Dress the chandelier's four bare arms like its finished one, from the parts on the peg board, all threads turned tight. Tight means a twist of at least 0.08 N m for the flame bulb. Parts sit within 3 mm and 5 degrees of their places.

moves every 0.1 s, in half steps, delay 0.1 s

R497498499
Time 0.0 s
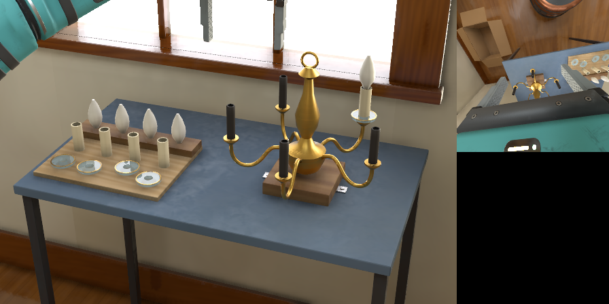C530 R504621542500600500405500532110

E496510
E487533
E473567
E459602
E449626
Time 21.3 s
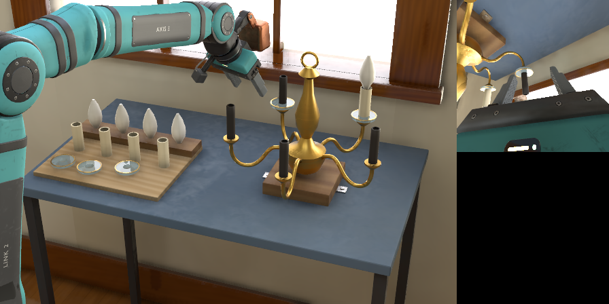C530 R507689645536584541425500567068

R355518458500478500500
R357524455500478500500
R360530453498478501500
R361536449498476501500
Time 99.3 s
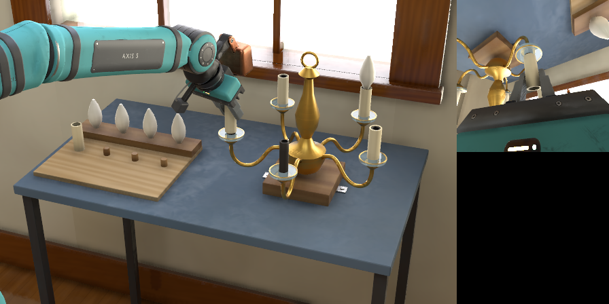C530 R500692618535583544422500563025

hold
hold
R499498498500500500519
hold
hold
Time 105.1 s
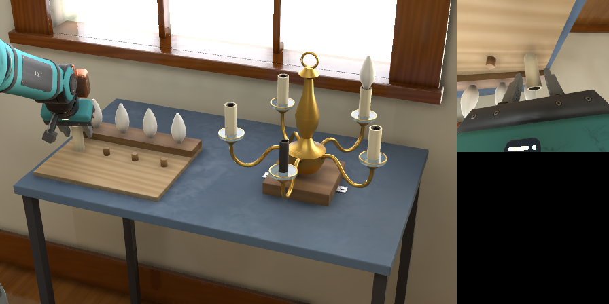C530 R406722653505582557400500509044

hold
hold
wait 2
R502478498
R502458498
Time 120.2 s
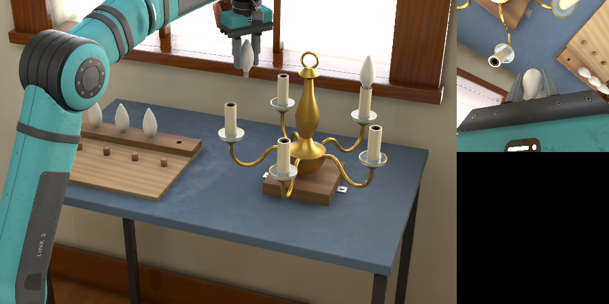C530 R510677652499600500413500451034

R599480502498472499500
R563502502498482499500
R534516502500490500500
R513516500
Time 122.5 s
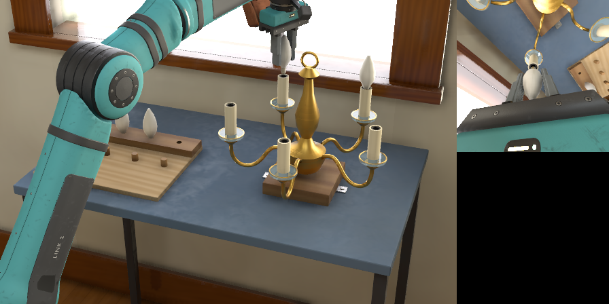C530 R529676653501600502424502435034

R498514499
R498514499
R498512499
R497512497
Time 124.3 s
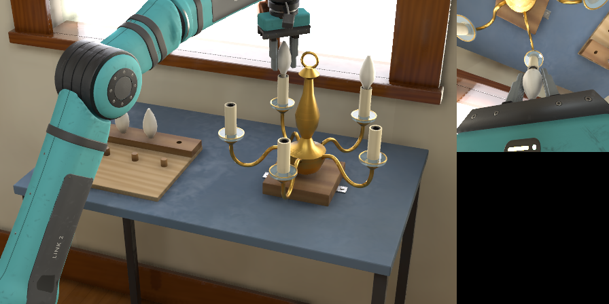C530 R529680653502600501402502482034

R498496498500644500500
R498496498500644500500
R497496499500646500500
R496496498502646499500
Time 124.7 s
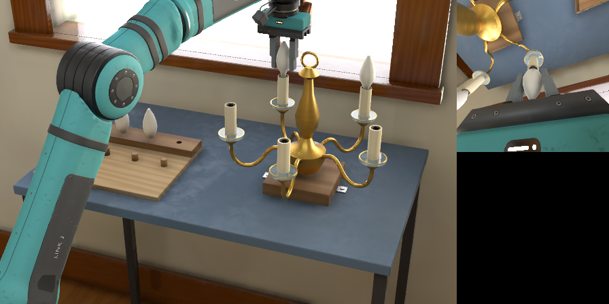C530 R529680653502600499417502556034

R496498499501646499500
R497498498501646498500
R496498498500646500500
R496496499500646500500
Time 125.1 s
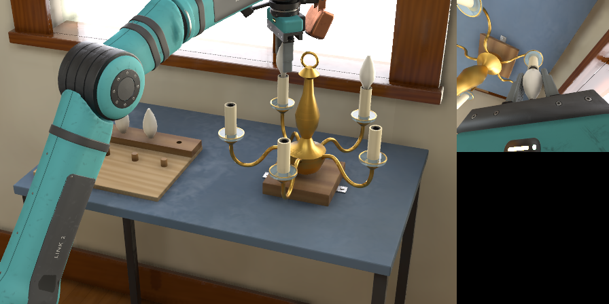C530 R529680653501600498481502598034

R496498500500646500500
R496498499500644500500
R496498500500644500500
R496496501500644500500
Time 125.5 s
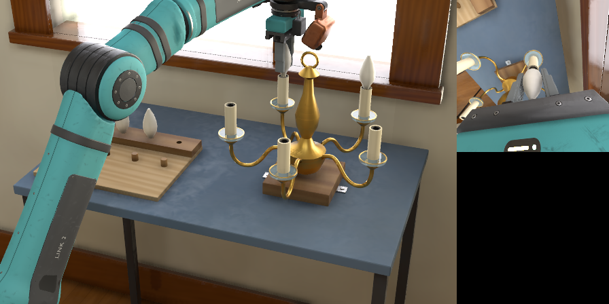C530 R529680653499600498547502588034

R496498499500646500500
R496498499500646500500
R496498500500646500500
R496496501500638500500
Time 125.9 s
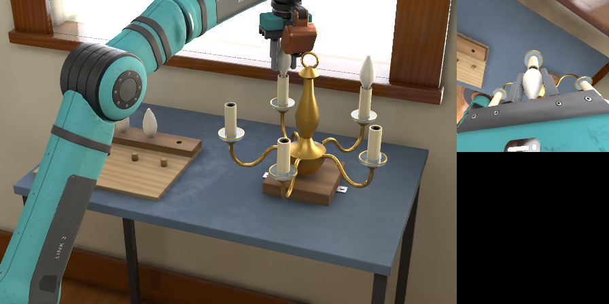C530 R529681653498600499598502520034

R496496500500602500500
R496496501500560500500
hold
R497496499
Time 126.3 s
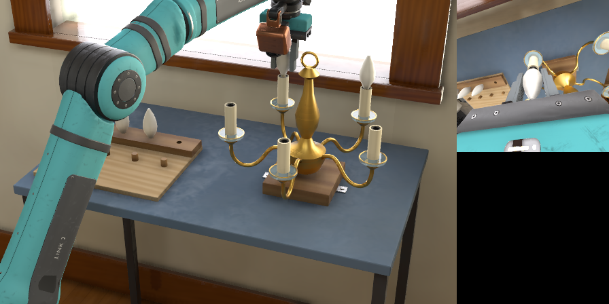C530 R529681653498600500592502460034

hold
hold
R497496499500500500500
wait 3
R497496499500498500510
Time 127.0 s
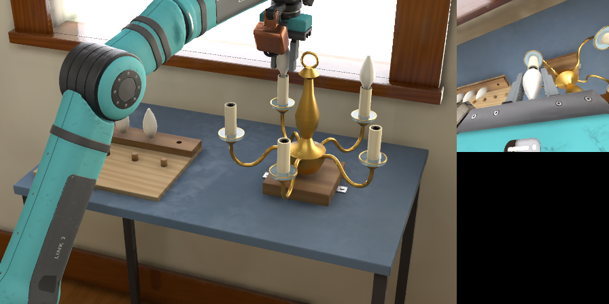C530 R529681653498600500590502456034

hold
R497496499500496500500
R499496498501464497500
R499496498500422496500
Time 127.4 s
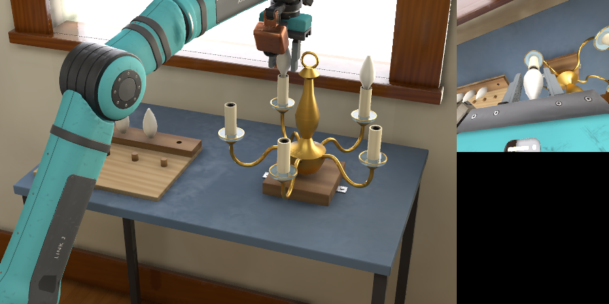C530 R528681653497600500590502457044

R499496498502380495500
R497496499501358496500
R498498500502350498500
R498498500500348498500
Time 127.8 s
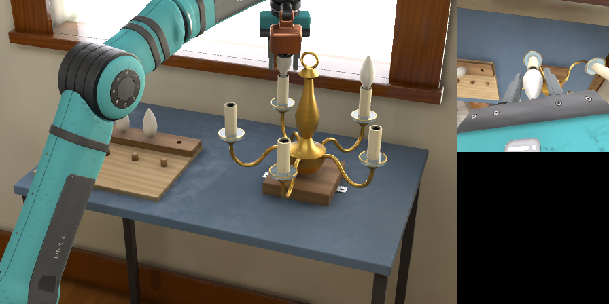C530 R529680653499600500600501506044

R498498499500346500500
R496496498500346500500
R496496499500346500500
R497496500502346499500
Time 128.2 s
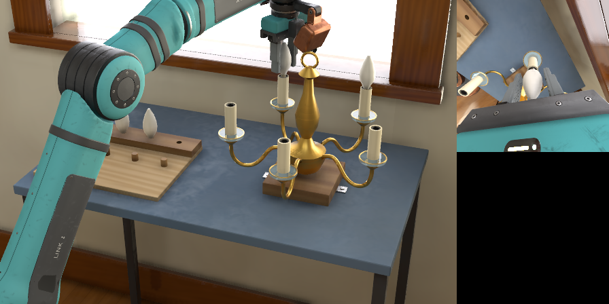C530 R529681653500600500571500570044

R497496499502346499500
R498496499500344500500
R498496498500344500500
R498498500500346500500
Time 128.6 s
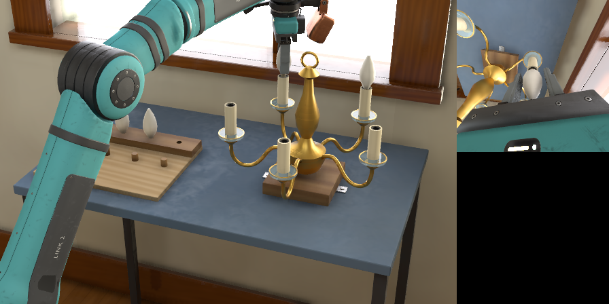C530 R529680653500600500487500599044

R498498499500346500500
R497496498500346500500
R497496497500346500500
R496496498500346500500
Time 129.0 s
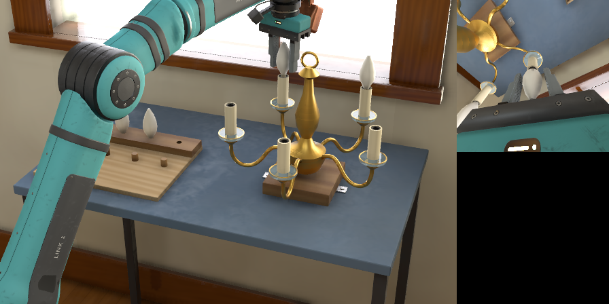C530 R529681653500600499418500557044

R497496499500346500500
R498498498500346500500
R498498498500346500500
R498498498500346500500
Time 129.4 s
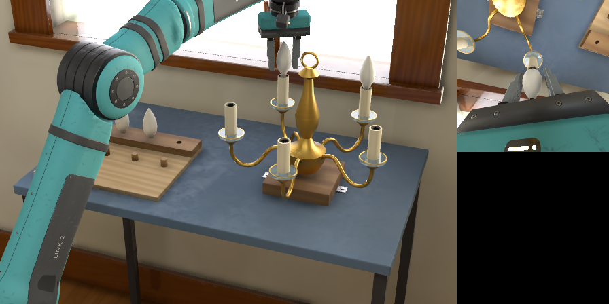C530 R529681653500600500402500478044

R498496499499346502500
R498496499499344502500
R497496500499344501500
R497498499500346500500
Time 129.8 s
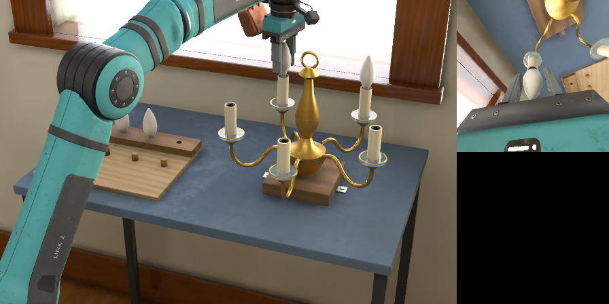C530 R529681653500600500450500413044

R497496499500346500500
R498496498500348500500
R498496500500378500500
R498498499500424500500
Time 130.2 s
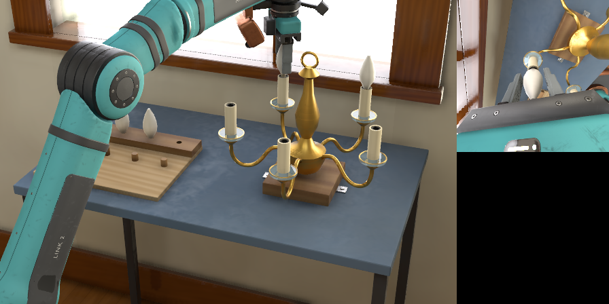C530 R529681653500600500530500405044

hold
R497498498500488500487
R497496498
hold
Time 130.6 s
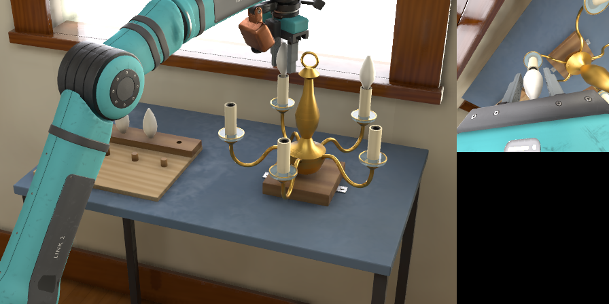C530 R529681653500600500560500420038

hold
R496496499500502500500
R496496499500534500496
R496496499500578500500
R496496499500620500500
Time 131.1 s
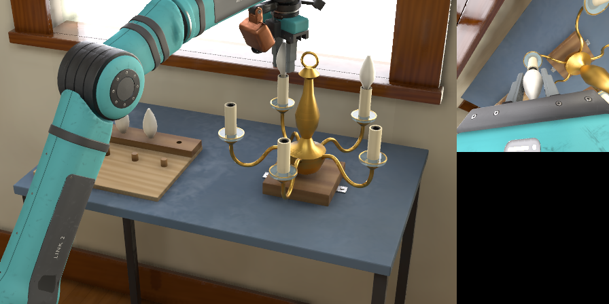C530 R529681653500600500558500419034

R497496498500644500500
R496496499500652500500
R496496499500654500500
R496496500500656500500
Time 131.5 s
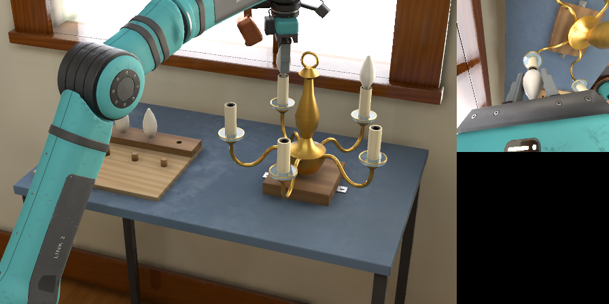C530 R529681653500600500495500400034

R496496499500656500500
R496496500500656500500
R497496500500656500500
R497496500500656500500
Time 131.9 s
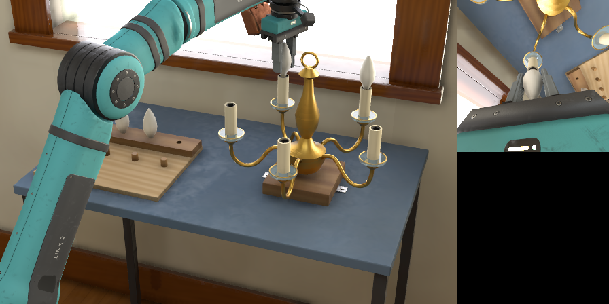C530 R529681653500600500430500428034

R497496501500656500500
R496496501500656500500
R496496500500656500500
R496496501500656500500
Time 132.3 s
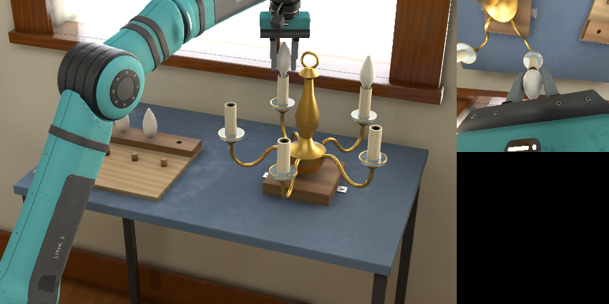C530 R529681653500600500401500513034

R496496501502656499500
R497496499502656499500
R497496500501656499500
R497496500500656500500
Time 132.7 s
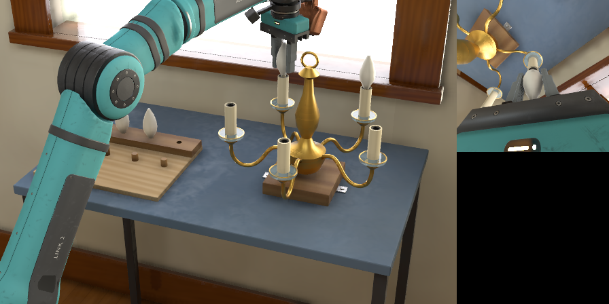C530 R529681653500600500443500582034

R497496501500656500500
R498496500500654500500
R498496500500654500500
R498496500500654500500
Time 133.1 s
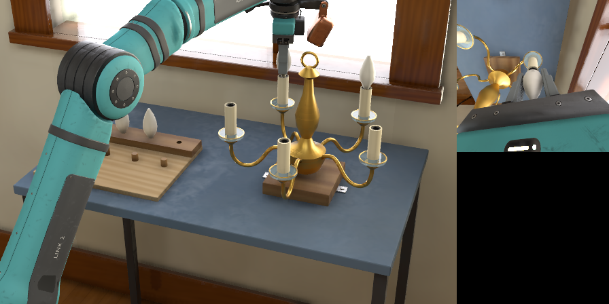C530 R529681653500600500512500599034

R497496499500656500500
R497496500500656500500
R497496500500656500500
R497496498500654500500
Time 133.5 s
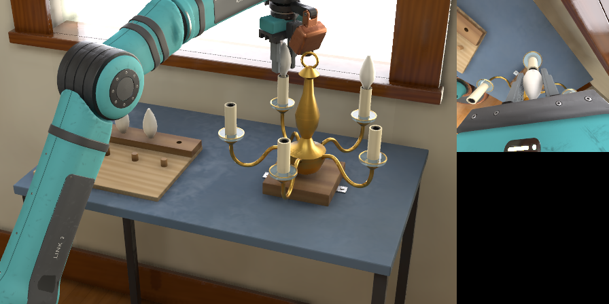C530 R529681653500600500587500549034

R496496499500652500500
R496496500500622500500
R496496498500576500510
R498496499500536500500
